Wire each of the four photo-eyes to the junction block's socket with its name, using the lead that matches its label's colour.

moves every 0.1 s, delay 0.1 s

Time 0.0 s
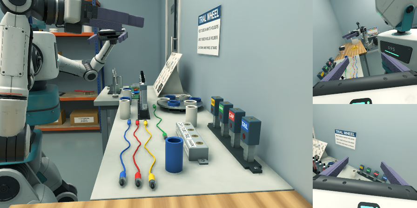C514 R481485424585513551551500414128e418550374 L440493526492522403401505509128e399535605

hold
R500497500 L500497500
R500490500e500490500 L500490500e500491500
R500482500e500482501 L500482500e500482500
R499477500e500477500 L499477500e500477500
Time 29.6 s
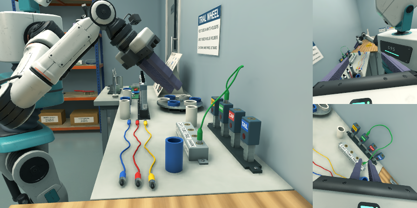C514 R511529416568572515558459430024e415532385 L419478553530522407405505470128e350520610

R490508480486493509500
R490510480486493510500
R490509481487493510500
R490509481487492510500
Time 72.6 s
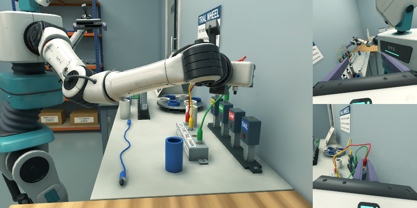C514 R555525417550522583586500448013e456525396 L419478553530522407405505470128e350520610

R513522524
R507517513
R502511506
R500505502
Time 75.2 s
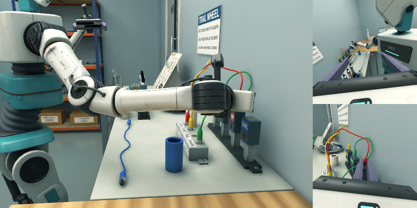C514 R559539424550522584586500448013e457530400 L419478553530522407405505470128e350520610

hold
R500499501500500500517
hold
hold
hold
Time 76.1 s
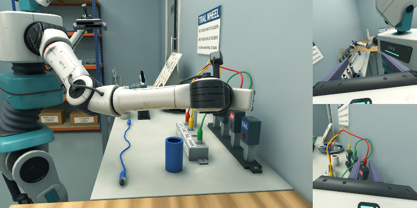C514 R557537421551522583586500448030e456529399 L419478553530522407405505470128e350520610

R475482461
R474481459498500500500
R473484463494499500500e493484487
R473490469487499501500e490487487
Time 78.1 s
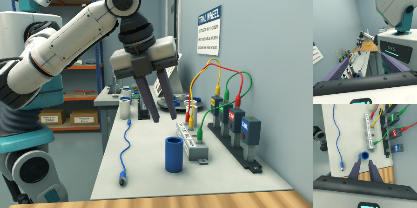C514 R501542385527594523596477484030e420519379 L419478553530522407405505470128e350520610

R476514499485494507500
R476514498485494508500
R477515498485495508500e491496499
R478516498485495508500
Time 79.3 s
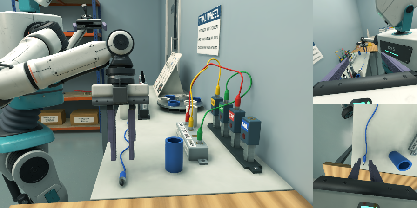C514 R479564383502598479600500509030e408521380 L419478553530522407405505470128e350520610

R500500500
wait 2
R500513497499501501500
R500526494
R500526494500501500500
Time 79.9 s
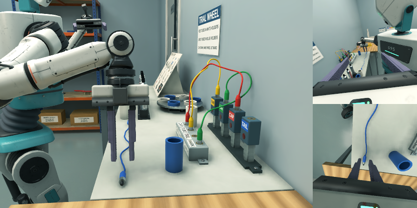C514 R479568382501598478600501508030e407522380 L419478553530522407405505470128e350520610

R500519496
R499511498
hold
hold
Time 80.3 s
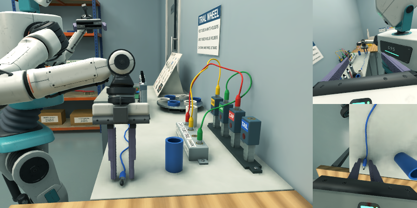C514 R478575380501598478600500507030e405523381 L419478553530522407405505470128e350520610

hold
hold
R500500500500500500470
hold
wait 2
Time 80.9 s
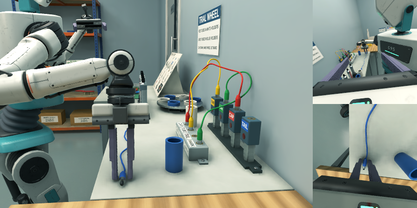C514 R478575380501598478600500507015e405523381 L419478553530522407405505470128e350520610

hold
hold
R500492500
R501479500
R502467501501503496500
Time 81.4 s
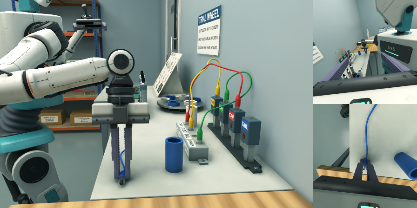C514 R478574380501598478600500507013e405523381 L419478553530522407405505470128e350520610

R504459502503507491500e500503501
R507460504504510488500e500508503
R509468507505511487500
R512474509506511486500
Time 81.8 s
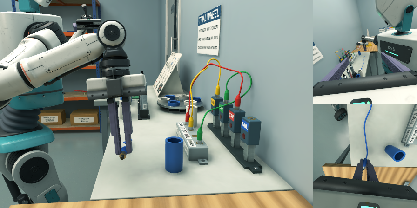C514 R480558381512598481599488498013e406523381 L419478553530522407405505470128e350520610

R514476511506511486500
R516479514507511487500
R518483516508511487500
R519486517508510487500
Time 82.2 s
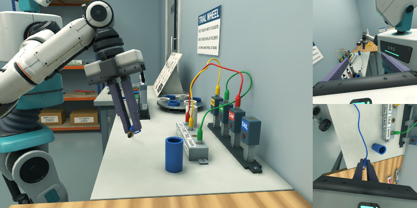C514 R487546387531594488591467477013e409529383 L419478553530522407405505470128e350520610

R520488518508510487500
R520491518509510487500e499507504
R520493518510509487500e495507504
R519494518511509487500
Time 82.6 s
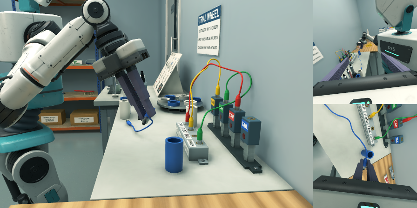C514 R496541395548588494578454458013e410533386 L419478553530522407405505470128e350520610

R519495518512509488500
R519495518512509488500
R518495518512508488500
R517495517512508488500
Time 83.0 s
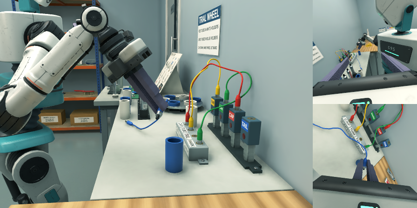C514 R503539403561579501564451441013e410539389 L419478553530522407405505470128e350520610

R517495517513507489500
R518495517514507489500
R517495516514507489500
R516496516514506489500
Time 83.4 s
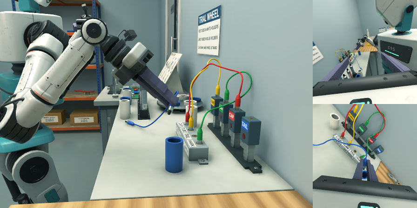C514 R512537411576565508546456423013e411550399 L419478553530522407405505470128e350520610

R516496516515505490500
R516497516515505490500
R516499515515504490500
R516501515516504490500
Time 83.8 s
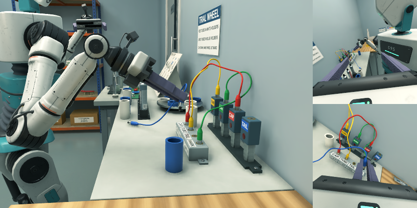C514 R519535418586549515533469411013e411558410 L419478553530522407405505470128e350520610

R515504515516503491500
R514509513516503491500
R513516510516502491500
R511525507514502492500
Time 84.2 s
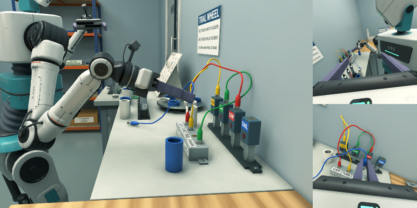C514 R525537424592535520526486405013e409564422 L419478553530522407405505470128e350520610

R507534502511501494500
R503534499507500496500e485504523
R501526499
R501515500
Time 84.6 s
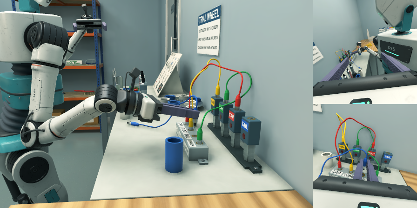C514 R529550426595522524524500403013e402568436 L419478553530522407405505470128e350520610

R500506501
hold
hold
hold
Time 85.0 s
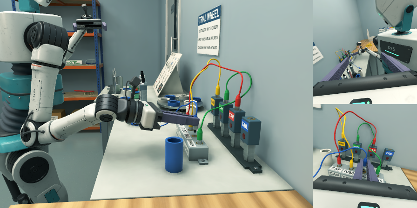C514 R529554426595522524524500403013e401568437 L419478553530522407405505470128e350520610

hold
R500503499
R500507498
R500509499
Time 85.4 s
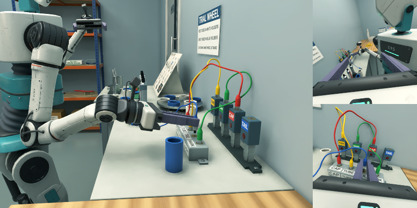C514 R529555425595522524524500403013e401568437 L419478553530522407405505470128e350520610

R500509500
R500508500
R500509499500501501500
R500512500500501502500
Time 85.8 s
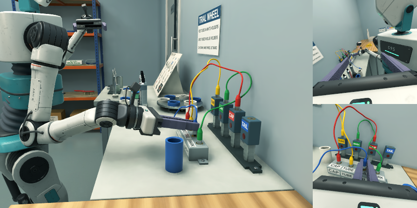C514 R529559425595521523524500403013e400568438 L419478553530522407405505470128e350520610

R500514500500500503500
R501517500499499504500
R501517500499500505500
R501518500
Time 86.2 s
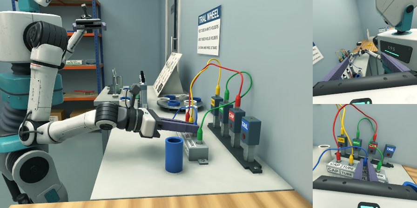C514 R529560425595521523524500403013e400568439 L418478553530522407405505470128e350520610

R501517500
R500512500500499504500
R500507500500499503500
R500503500500500502500
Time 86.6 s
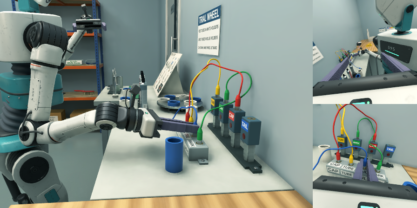C514 R529560425595521523524500403013e400568439 L419478553530522407405505470128e350520610

R500499500500500501500
hold
hold
hold
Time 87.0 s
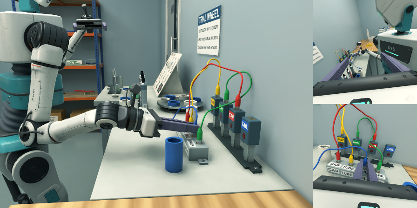C514 R529560425595522523524500403013e400568438 L419478553530522407405505470128e350520610

R500499500500500500517
hold
hold
hold
hold
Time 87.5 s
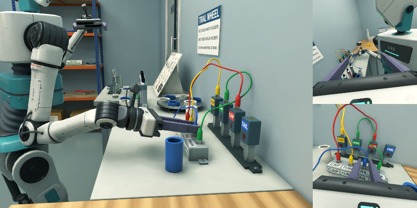C514 R529560425595522523524500403030e400568438 L419478553530522407405505470128e350520610

hold
R493497498
R481491496
R471486497501499503500
R464485502502499508500e470488481
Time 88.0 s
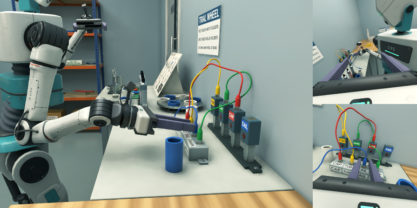C514 R521556424594524524524501403030e394567437 L419478553530522407405505470128e350520610

R466487507503498512500e475486474
R474492511504498515500e491489474
R482496513505498517500e506492473
R485498514504499518500
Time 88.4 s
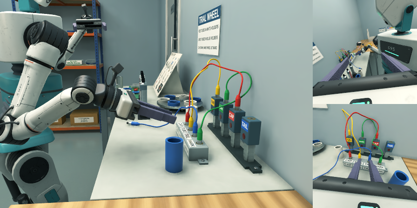C514 R510552428588540527525510404030e387562428 L419478553530522407405505470128e350520610

R486498515504499518500
R487499516504500518500
R489500517503500519500
R490501518503500519500
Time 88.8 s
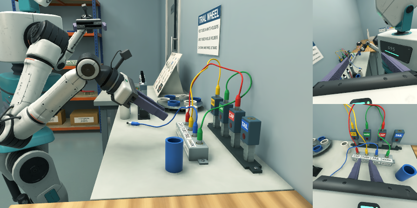C514 R503551435571563530520523405030e399558412 L419478553530522407405505470128e350520610

R490502518503501518500
R491502518502501518500
R492501519502501519500e538475469
R492502519502502519500e534464463
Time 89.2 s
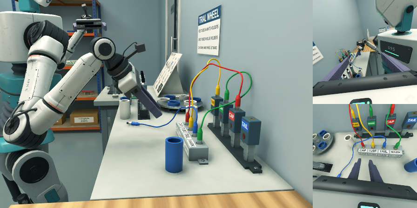C514 R499552444551580532511531405030e415550400 L419478553530522407405505470128e350520610

R491502518501502518500e533460466
R491502518500502518500e534458472
R491502519500503518500e535457479
R492501519500503518500e537464489
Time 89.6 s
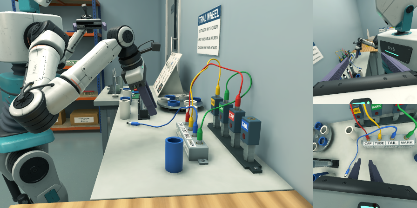C514 R495553452528591530498532405030e431532387 L419478553530522407405505470128e350520610

R491501519499503518500e538472498
R492501519499503518500e537475503
R492502519499503518500e534473504
R491502519498503518500e533474507
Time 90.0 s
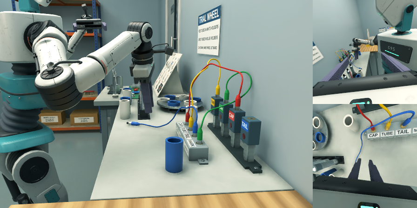C514 R492554459506596527486528405030e443522387 L419478553530522407405505470128e350520610

R491502518497503517500e531472509
R492503518497503517500
R491504518496503517500
R491504519496503517500
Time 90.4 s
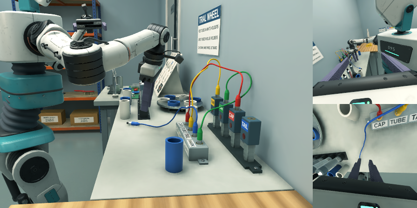C514 R487555468477595521474515405030e461505393 L419478553530522407405505470128e350520610

R490507520496503517500
R488511522495503517500
R488516520496502513500
R490520514498501507500
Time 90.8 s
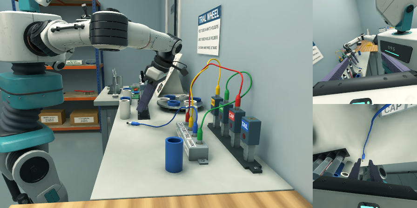C514 R482560477456588515468501405030e473487404 L419478553530522407405505470128e350520610

R493517506
R497508502
hold
hold
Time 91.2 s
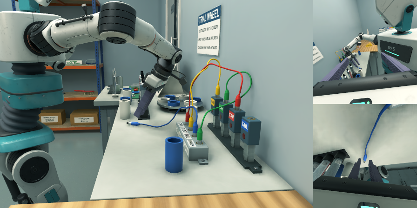C514 R480565479454587515468500405030e475485406 L419478553530522407405505470128e350520610

hold
hold
R494512502
R488523504
R488523503
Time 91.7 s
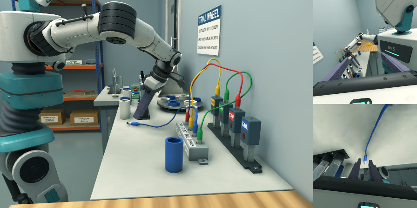C514 R478570480454587515468500405030e476485407 L419478553530522407405505470128e350520610

R491517503e503496505
R495510502e502497503
Re500499500
hold
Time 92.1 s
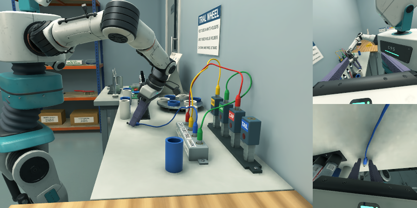C514 R475575481454587515468500405030e477485409 L419478553530522407405505470128e350520610

hold
hold
R500500500500500500470
hold
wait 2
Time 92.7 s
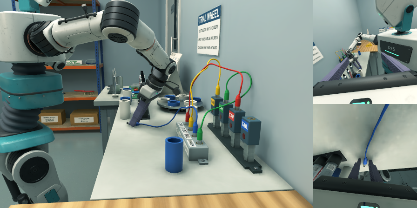C514 R475575481454587516468500405018e477485408 L419478553530522407405505470128e350520610

hold
hold
R500498500
R500487500
R500474500500500499500
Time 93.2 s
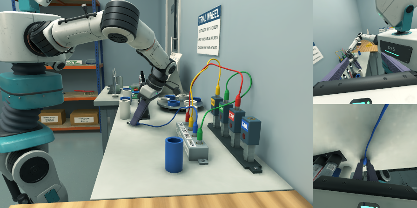C514 R475574481454587515468500405014e476485407 L419478553530522407405505470128e350520610

R500462498501499497500
R502454495501499494500
R506453490501498490500
R509455484501497486500
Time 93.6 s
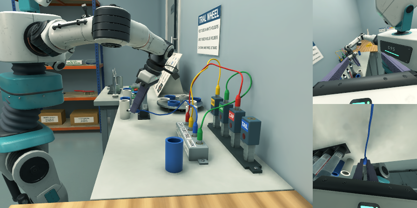C514 R476556479461591517469504405014e469493399 L419478553530522407405505470128e350520610

R513461477501497484500
R517468471500497483500
R519475466499497483500e487526493
R520481464499497483500e484520491
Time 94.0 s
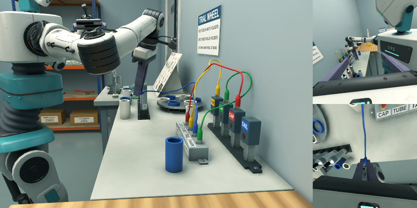C514 R482541470481597518474513404014e465505396 L419478553530522407405505470128e350520610

R521485462499497483500e480512488
R522487461499497483500e475505484
R521488461498496482500e473504484
R521488462497496482500e474507486
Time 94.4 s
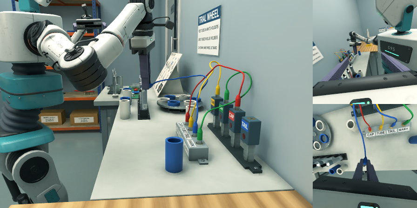C514 R492533452510598518484520403014e452513388 L419478553530522407405505470128e350520610

R521488463497497482500e474511489
R521488463498497483500e472511490
R520488463498497483500e471513492
R520488462497498482500
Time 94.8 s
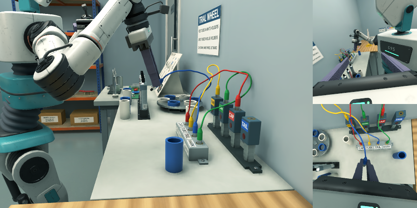C514 R501527435535592517494520402014e440518384 L419478553530522407405505470128e350520610

R520489463496498482500
R520489464496498482500
R520489463496498482500
R520490464496499483500
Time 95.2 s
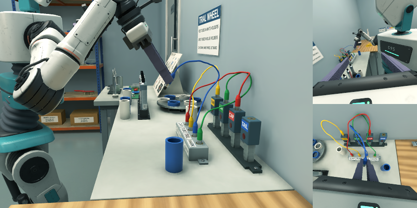C514 R510522419558580514503515401014e430527385 L419478553530522407405505470128e350520610

R523492466495499483500
R528495469495499482500
R534499474495499482500
R539503480495500483500
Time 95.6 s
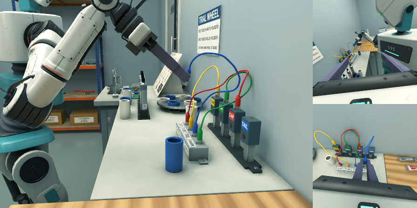C514 R522519404577563511508507401014e423536388 L419478553530522407405505470128e350520610

R545507488496500487500
R549512496497500491500
R550515502498500495500
R548517504
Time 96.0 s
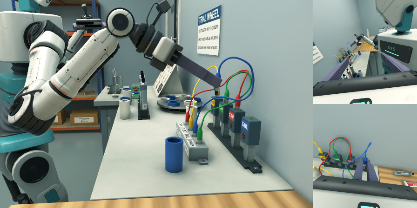C514 R539522399586550508509501400014e426539391 L419478553530522407405505470128e350520610

R542519505e521492500
R534520505
R521517504
R509513503
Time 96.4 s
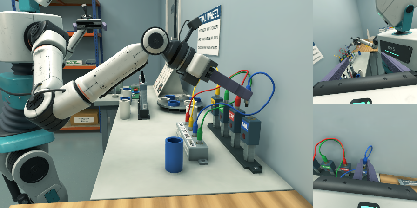C514 R559532401587549507508500400014e435536392 L419478553530522407405505470128e350520610

R502508502
hold
hold
hold
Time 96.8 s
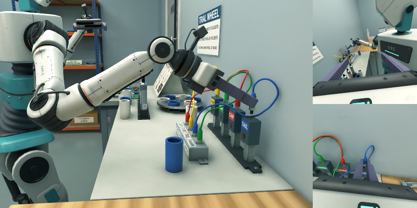C514 R560534401587549507508500400014e435537392 L419478553530522407405505470128e350520610

hold
R501504500
R501508499
R500509499
R500508500
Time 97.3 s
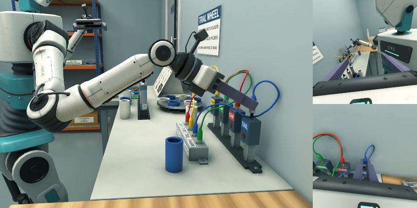C514 R560537401587549508509500400014e435537392 L419478553530522407405505470128e350520610

R500509500
R500510501
R500515501500500502500
R501519501500500504500
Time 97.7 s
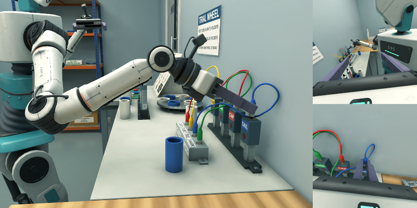C514 R560539401588547507508499400014e433539393 L419478553530522407405505470128e350520610

R501523501501500505500
R501527500501499506500
R501527500501499507500
R501526500
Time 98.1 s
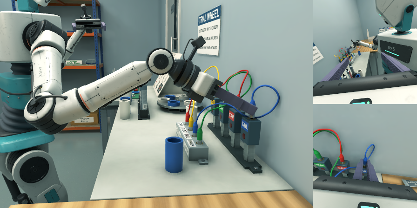C514 R560539401588547507508499400014e433539394 L418478553530521407405505470128e350520610

R501520500501500506500
R501513501501500504500
R501508501501500503500
R501504501501499502500
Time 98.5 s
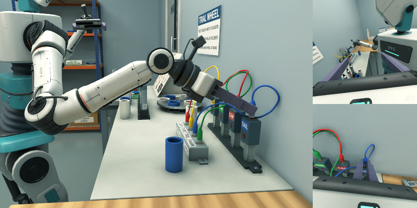C514 R560539401588547507508500400014e433540394 L419478553530522407405505470128e350520610

R501503501
R501503501500500501500
hold
hold
